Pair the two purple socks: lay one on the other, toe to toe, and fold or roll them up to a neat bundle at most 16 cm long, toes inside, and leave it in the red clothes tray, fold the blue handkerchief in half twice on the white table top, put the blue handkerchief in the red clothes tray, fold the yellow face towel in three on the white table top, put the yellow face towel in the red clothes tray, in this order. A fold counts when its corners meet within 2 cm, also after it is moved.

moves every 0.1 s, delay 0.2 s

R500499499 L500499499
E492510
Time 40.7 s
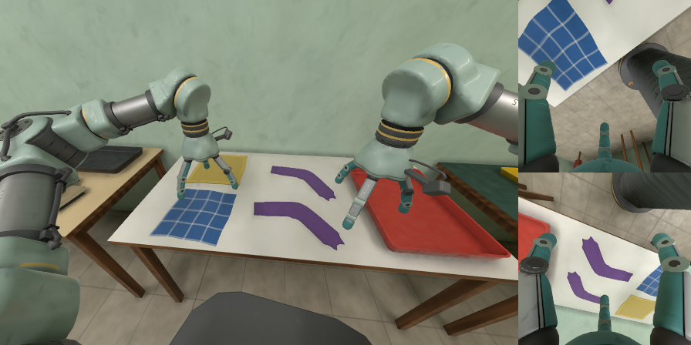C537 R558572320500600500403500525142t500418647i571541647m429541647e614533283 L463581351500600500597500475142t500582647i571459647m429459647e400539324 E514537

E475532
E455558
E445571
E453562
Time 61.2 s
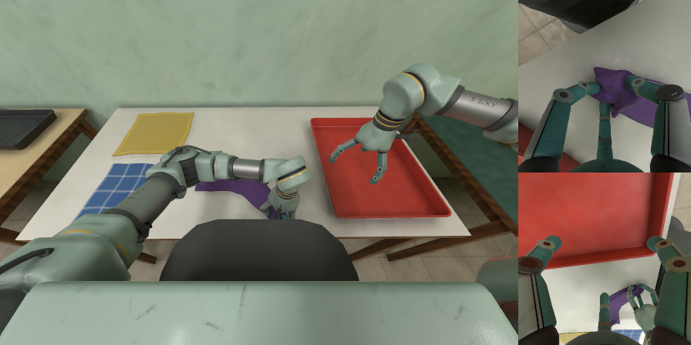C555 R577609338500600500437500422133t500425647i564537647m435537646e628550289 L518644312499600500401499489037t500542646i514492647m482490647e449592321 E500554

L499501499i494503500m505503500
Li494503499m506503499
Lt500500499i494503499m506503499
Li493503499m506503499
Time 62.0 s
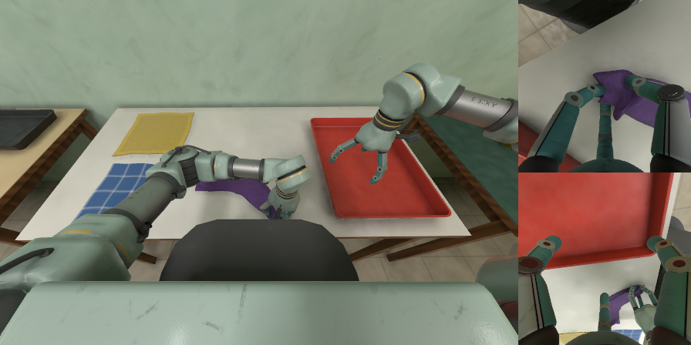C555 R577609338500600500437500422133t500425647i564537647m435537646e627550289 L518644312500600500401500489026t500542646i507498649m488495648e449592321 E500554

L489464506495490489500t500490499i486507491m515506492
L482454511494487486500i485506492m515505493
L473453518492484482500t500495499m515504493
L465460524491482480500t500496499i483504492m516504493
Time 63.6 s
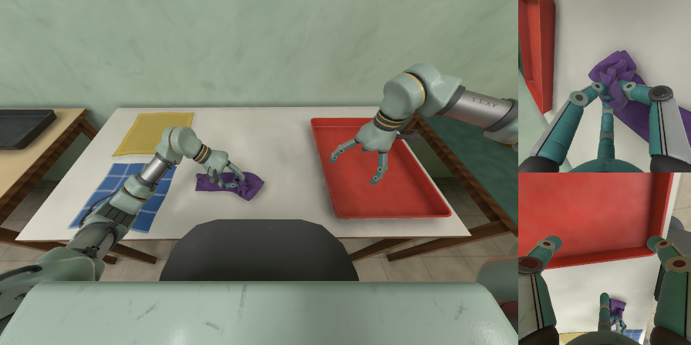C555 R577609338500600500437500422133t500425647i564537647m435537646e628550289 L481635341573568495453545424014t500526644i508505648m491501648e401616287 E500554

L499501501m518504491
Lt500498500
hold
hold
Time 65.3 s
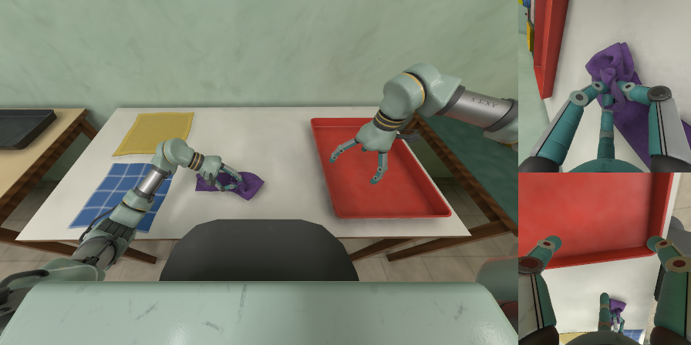C555 R577609338500600500437500422133t500425647i564537647m435537646e628550289 L479637342578562499463545419014t500526644i510505649m492501648e400618283 E500554

L490470499509517503500i530479498m470481498
L499478499511523504500i516489498m484490498
L507486499513528505500i507496499m494497499
L511490499514529506500
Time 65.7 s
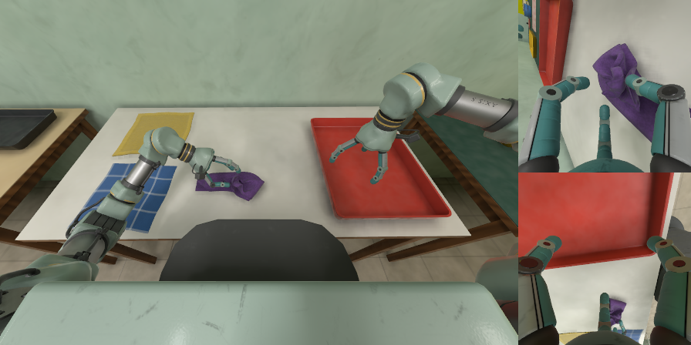C555 R577609338500600500437500422133t500425647i564537647m435537646e628550289 L474628343577564495455548425066t500545647i534481647m466480647e396612287 E500554

L512492499515530506500
L513492498515530506500
L512492498514530506500e516475531
L512492498514529506500
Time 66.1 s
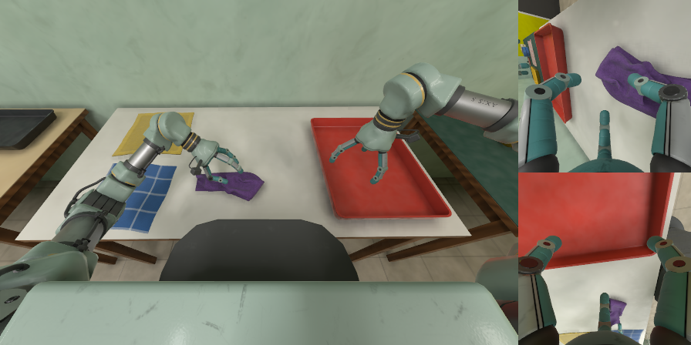C555 R577609338500600500437500422133t500425647i564537647m435537646e628550289 L477624342568571480430555455077t500546647i540477646m460477646e398601300 E500554

L512492498514529506500
L513493498514530505500
L512494498515530505500
L512495498514530505500
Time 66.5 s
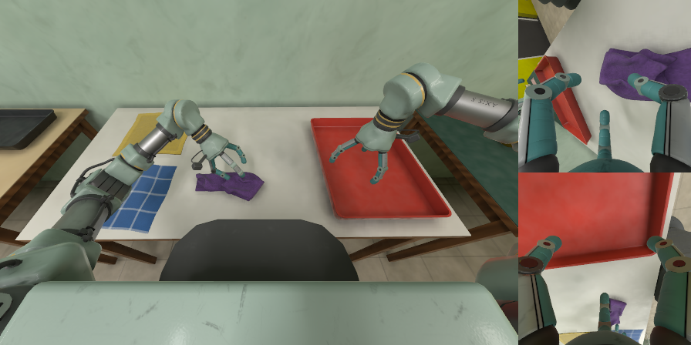C555 R577609338500600500437500422133t500425647i564537647m435537646e628550289 L481623341557578472418555485077t500546647i540477646m460477646e402596307 E500554

L512496498515529506500
L512497497514529506500
L511499497515529506500
L511500496514530505500
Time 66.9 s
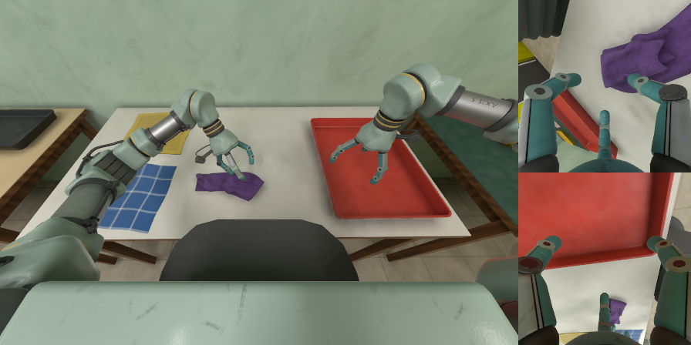C555 R577609338500600500437500422133t500425647i564537647m435537646e628550288 L484622341542585469416549523077t500546647i540477646m460477646e407587315 E500554

L511501496515530505500
L510503496514530506500
L510504496515529506500
L510505497514529506500
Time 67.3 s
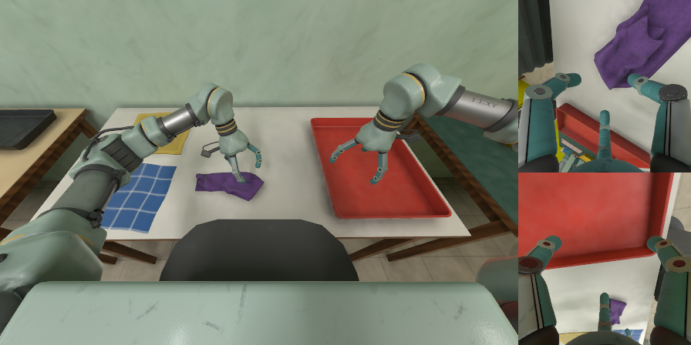C555 R577609338500600500437500422133t500425647i564537647m435537646e628550288 L488622340526592472427538557077t500546647i540477646m460477646e413579320 E500554

L510506496514529505500
L509508496514530505500
L509510495515530505500
L508511496515529505500
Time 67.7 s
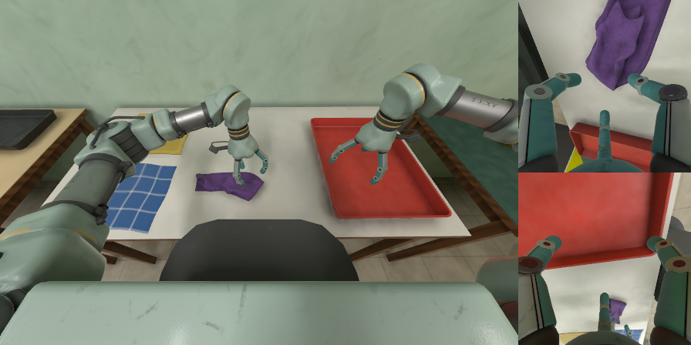C555 R577609338500600500437500422133t500425647i564537647m435537646e628550288 L491624340512598481449522583077t500546647i540477646m460477646e419573324 E500554

L507515496512524505500
L505518497509519504500
L503515497505511502500
hold
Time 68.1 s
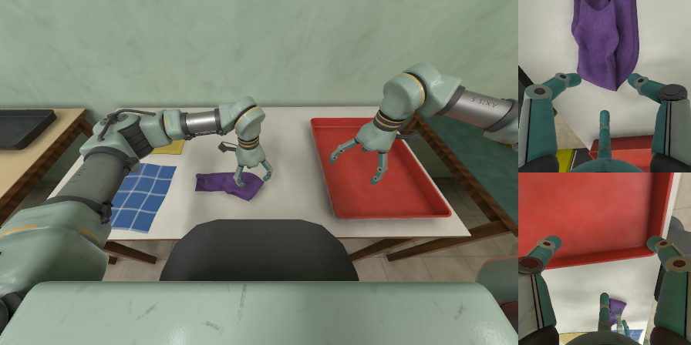C555 R577609338500600500437500422133t500425647i564537647m435537646e628550289 L494628339502600495478505597077t500546647i540477646m460477646e424570326 E500554

hold
hold
hold
hold
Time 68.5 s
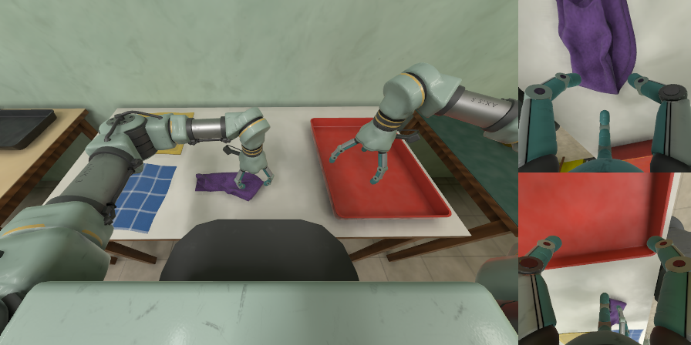C555 R577609338500600500437500422133t500425647i564537647m435537646e628550289 L495632338500600500487500599077t500546647i540477646m460477646e425571326 E500554

hold
hold
L498499499
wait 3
L500505498501501500500t500496500i496502500m504502500
L500512496t500495500
L501523493t500495500i496502500m504502500
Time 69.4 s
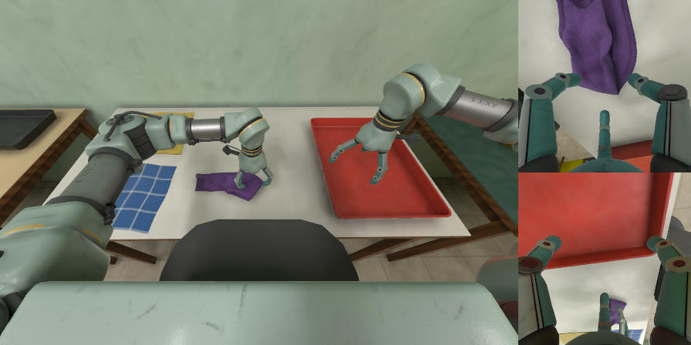C555 R577609338500600500437500422133t500425647i564537647m435537646e628550289 L494633339500600500487500599077t500546647i540477646m460477646e425571326 E500554

L501529491500501500500t500495500i496502500m504502500e503524494
L501529492t500495500i496502500m504502500
L500523494t500495500i496503500m504502500
L500513497t500495500i496503500m504502500
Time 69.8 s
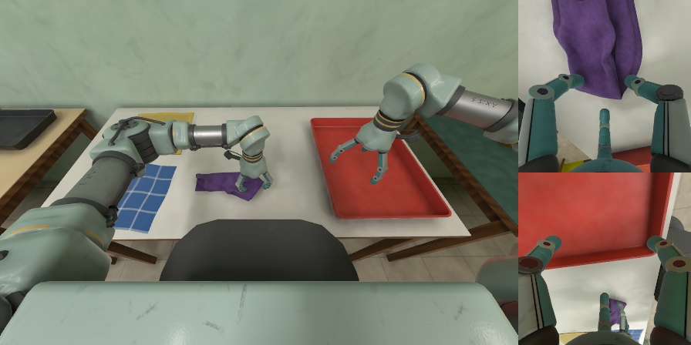C555 R577609338500600500437500422133t500425647i564537647m435537646e628550289 L495639337500600500488500599068t500541647i536479646m464479646e425575325 E500554

L499506498t500495500i496502500m504502500
Lt500494500m504502500
Lt500494500m504502500
Lt500494500m504502500
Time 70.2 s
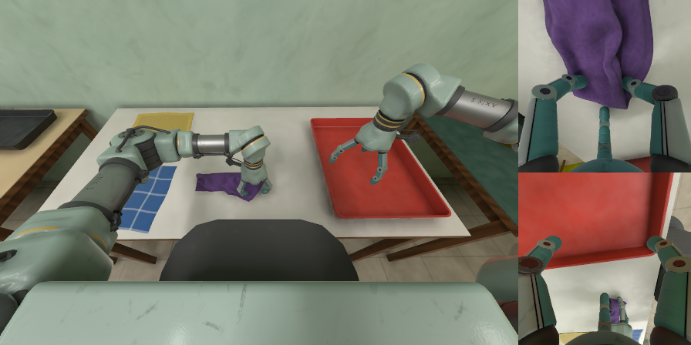C555 R577609338500600500437500422133t500425647i564537647m435537646e628550289 L495644336499600500489500599057t500535647i533482646m468481646e426580324 E500554

Lt500494500i501499501m504503500
Lt500494500m504503500
Lt500494500m504503500
Lt500494499i501499501m504502500
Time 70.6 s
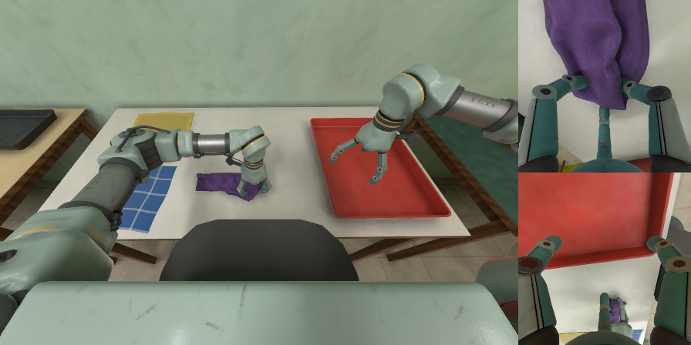C555 R577609338500600500437500422133t500425647i564537647m435537646e628550289 L495644336499600500489500599050t500529647i533481646m473484646e426579324 E500554

Lt500494499m504502500
Lt500494499m504502500
Lt500495500m504502500
Lt500495500m504502500
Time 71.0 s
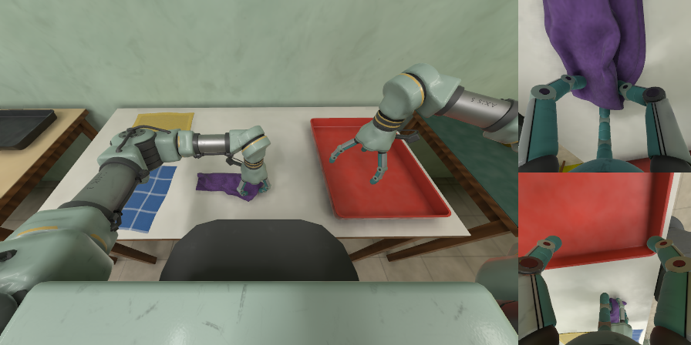C555 R577609338500600500437500422133t500425647i564537647m435537646e628550289 L495644336499600500489500599043t500523647i534481645m477487646e426579324 E500554

Lt500495500m504502500
Lt500495500m504503500
L499502498t500495500m504503500
Lt500495500i501499501m504503500
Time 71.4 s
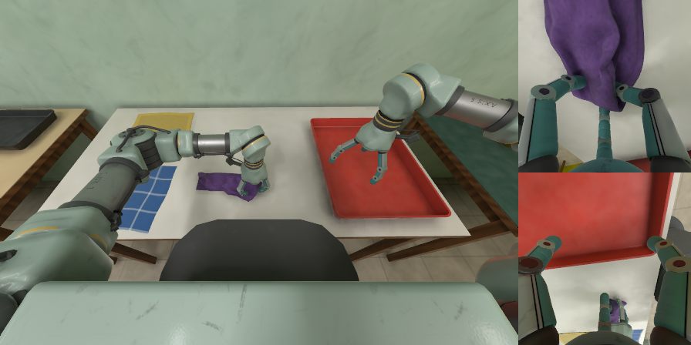C555 R577609338500600500437500422133t500425647i564537647m435537646e628550289 L495644336499600500489500599036t500517647i534481645m482489647e426579324 E500554

Lt500494500m504503500
Lt500494499m505503500
L499500499t500493499m505503500
L498492498500500497500t500499499m505503499
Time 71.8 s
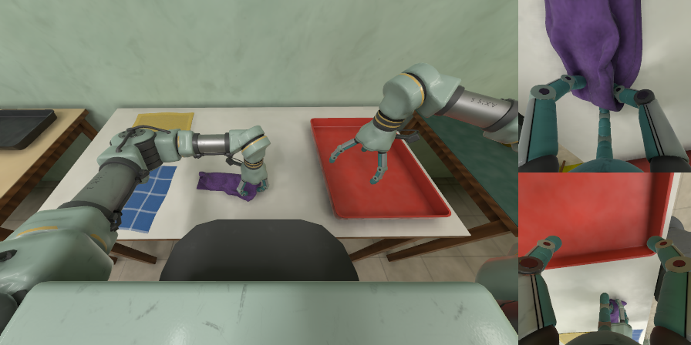C555 R577609338500600500437500422133t500425647i564537647m435537646e628550289 L495644336499600500489500599030t500513647i534481645m486492647e426579324 E500554

L495481499500500494500m506504499
L489467499501500488500m507505499
L480456500501500483500m506505499
L467457500501500478500m507505498
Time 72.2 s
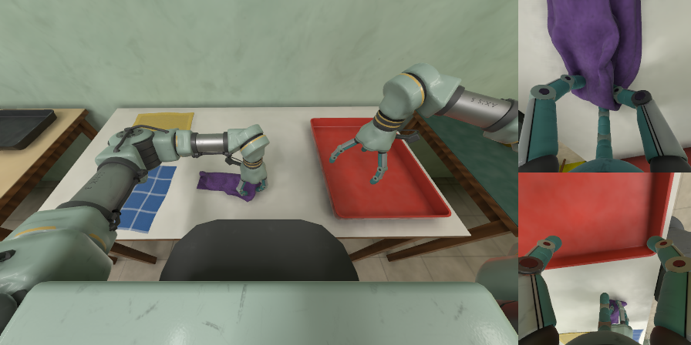C555 R577609338500600500437500422133t500425647i564537647m435537646e628550289 L495642336501600500489500599028t500511647i535480646m489492648e425579324 E500554

L454465500501500474500m508506498
L444478500501500472500m504504498
L437488501502500471500t500494497i495503499m507506495
L435500501502500471500t500490496i490506498m511508492
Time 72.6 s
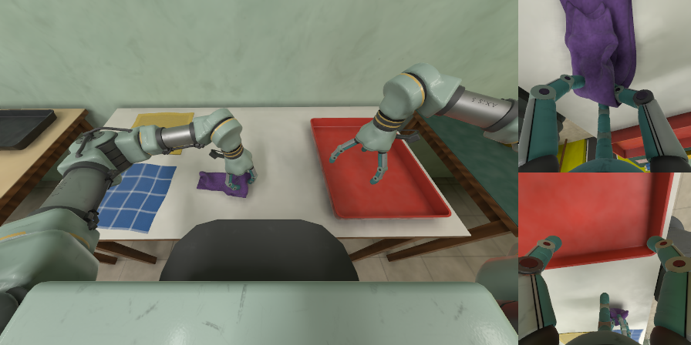C555 R577609338500600500437500422133t500425647i564537647m435537646e628550289 L485628336527596501489503599026t500513648i535480646m492494649e398579313 E500554

L435509501502500471500t500488494i488507497m514509490
L441518500501500472500t500489495
L448523501502500472500m513511491
L461523501502500473500t500490496m512511492
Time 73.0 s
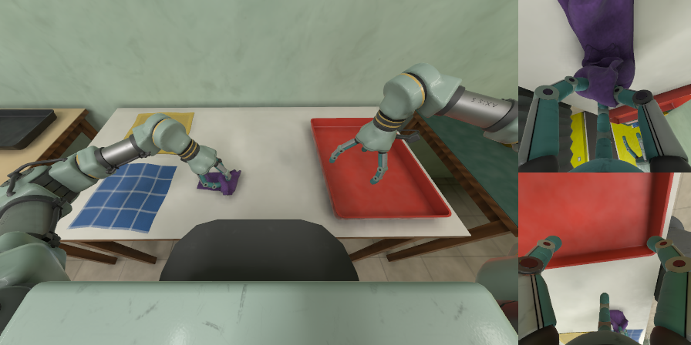C555 R577609338500600500437500422133t500425647i564537647m435537646e628550289 L468627337553585501490505599018t500511647i528484645m495493648e380584295 E500554

L472520501502499475500
L484513500501499483500m513512492
Lt500490495i496502499
L498501499501500497500
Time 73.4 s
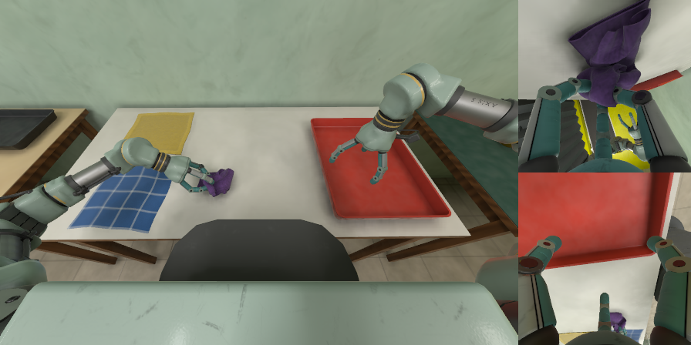C555 R578609338500600500437500422133t500425647i564537647m435537646e628550289 L454634338576565502492506599016t500510647i525486644m495492648e371589278 E500554

Lt500489495
Lm514513491
hold
Rt500495500i505503500m495503500 L499496499t500490495m512512491
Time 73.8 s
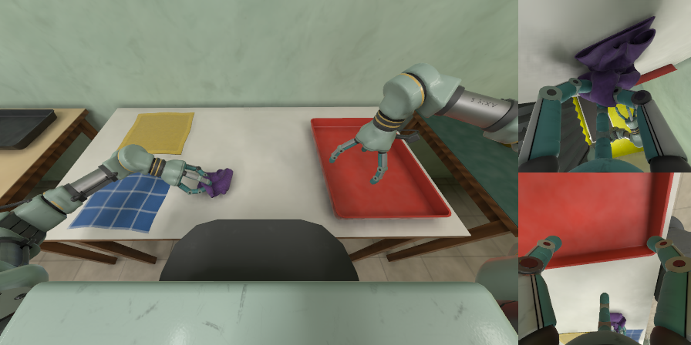C555 R577609338500600500437500422133t500425647i564537647m435537646e628550289 L452636338581558503492506599015t500510647i524486644m495493648e370591275 E500554

R500498499t500493500i507504500m494504500 L494488499t500501498i501500501m500505496
R497498499500499500500 L486478498499499500500t500518500i506497502m482495499
R488499499500496500500 L477468497498496502500t500525499i508495502m473489498
R475501500500493500500 L472465496495491505500t500526500i508495502m472487499
R457503501500488500500 L471470496492485509500t500514500i505497501m483491500
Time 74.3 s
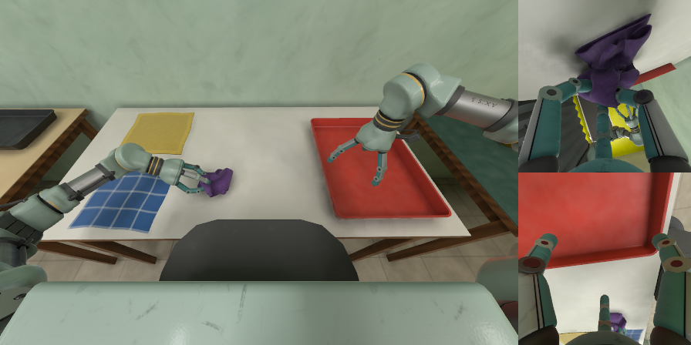C555 R577609338500600500438500422142t500418646i571541646m429541646e628550289 L449632338581558503491507599027t500519647i527485645m488492647e368588274 E500554

R444504503501484500500 L473480495489480511500t500505500i502499500m493496500
R435505503501481500500 L476487496487477513500m499499500
R432505503500481500500 L477491495487475513500
R431505503500481500500 L478491495487475514500
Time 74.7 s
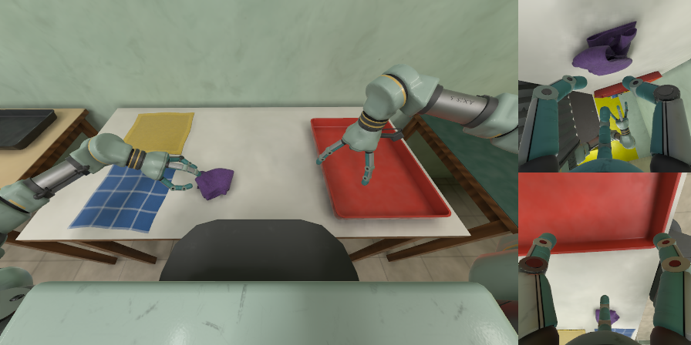C555 R566610339500600500447500416142t500418646i571541646m429541646e622550297 L441624338575565509477512597060t500538647i533481647m467481647e363580270 E500554

R431505503500481500500 L479492495487474514500
R431505503500480501500 L479492496486475514500
R432505503500480501500 L480492496486474514500
R432505503500480501500 L479492496486475514500
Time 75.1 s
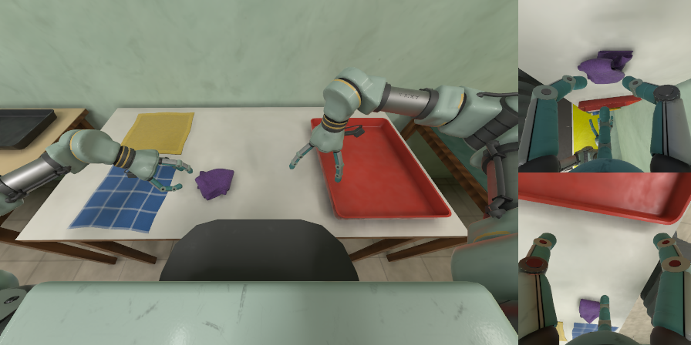C555 R544612340501600500466500406142t500418646i571541646m429541646e607551311 L433622336560578518449520584060t500538647i533481646m467481647e360573266 E500554

R432505503501480501500 L480492496486475514500
R432505503501480500500 L479492497486475514500
R432505503501480500500 L480492497487475514500
R432505503500481500500 L480492497487475514500
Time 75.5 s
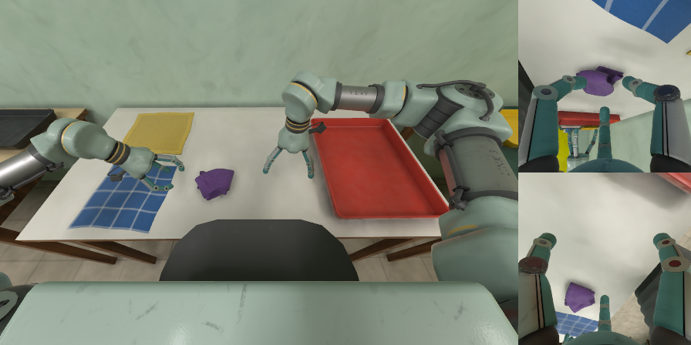C555 R518614342500600500491500400142t500418646i571541646m429541646e583552324 L425620335539590519422521559060t500538647i533481646m467481647e360569268 E500554

R431505503500481501500 L480492497487475514500
R431505503500480501500 L481492496486475514500
R432505503500480501500 L480492497486475514500
R432506503501480501500 L481492497487476514500
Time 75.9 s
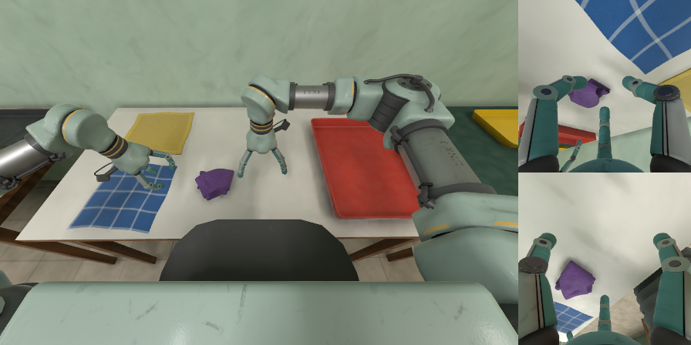C555 R496616344501600499513499401142t500418646i571541646m429541646e561552328 L417618335519597514406514532060t500538647i533481646m467481647e362567273 E500554

R433509502501480501500 L483493497488479512500
R434514502501480501500 L490495498492486509500
R440518502501481500500 L495497498
R451519502501484500500
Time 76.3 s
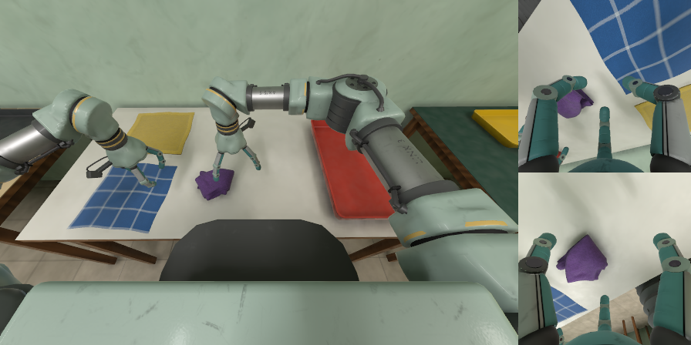C555 R473619345500600500536500407142t500418646i571541646m429541646e538553327 L411616334503600502400503505060t500538647i533481646m467481647e364565280 E500554

R464516501501488501500
R480510500500493501500
hold
R499500499
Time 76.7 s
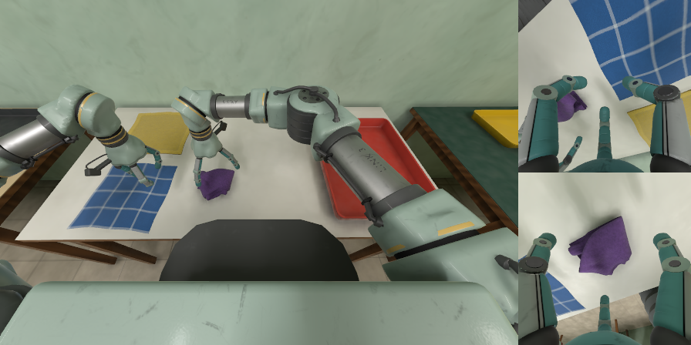C555 R458625347500600500552500414142t500418646i571541646m429541646e523556323 L410616334500600500400500501060t500538647i533481646m467481647e365565280 E500554

hold
hold
hold
hold
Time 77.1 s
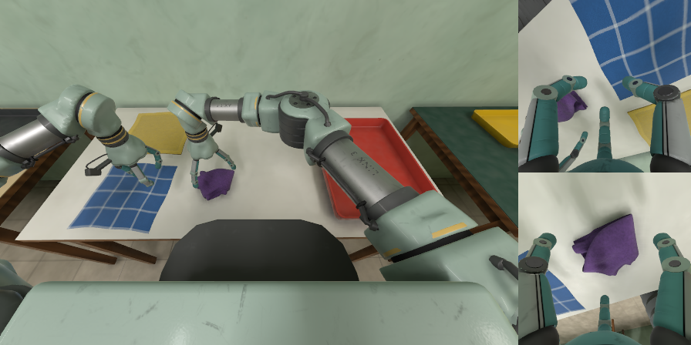C555 R456626347500600499553500415142t500418646i571541646m429541646e522557323 L410616334500600500400500501060t500538647i533481646m467481647e365565280 E500554

L502498499
R503499499
L503498499
hold
R502498498
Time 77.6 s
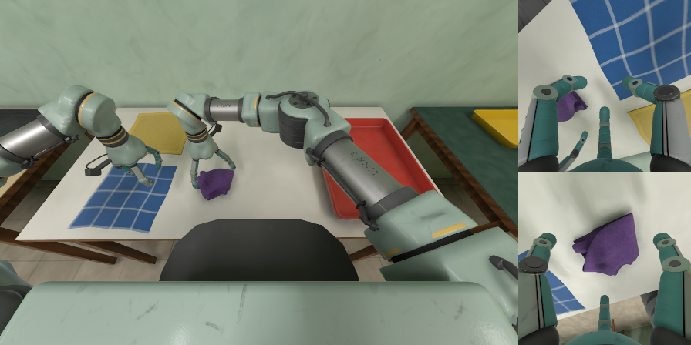C555 R456626347500600500553500415142t500418646i571541646m429541646e522557323 L410616334500600500400500501060t500538647i533481646m467481647e365565281 E500554

hold
hold
R502500498
R503507494
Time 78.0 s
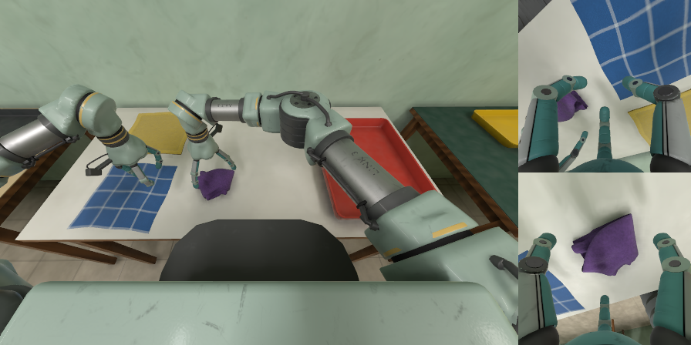C555 R456626346500600500553500415142t500418646i571541646m429541646e523557323 L410616334500600500400500501060t500538647i533481646m467481647e365565281 E500554

R504517490
R504530488
R504540489
R503541492
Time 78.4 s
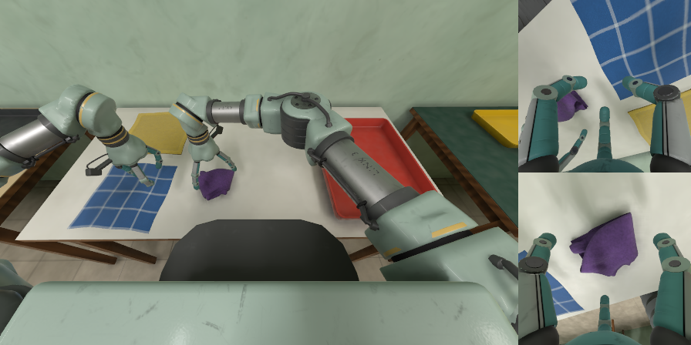C555 R457629345500600499553500415142t500418646i571541646m429541646e524560323 L410616334500600500400500501060t500538647i533481646m467481647e365565281 E500554

R502536495
R501523497
hold
hold
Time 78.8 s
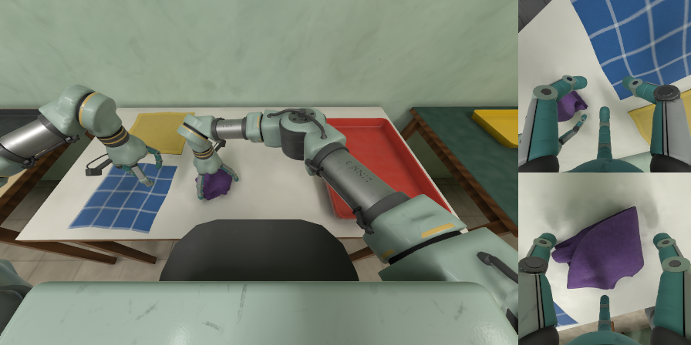C555 R457642343500600499553500415142t500418647i571541646m429541646e523568322 L410616334500600500400500501060t500538647i533481646m467481647e365565281 E500554

hold
hold
Rt500509500i492495500m508495500
Rt500512500i489494500m511493500
Rt500511500i490494500m510494500
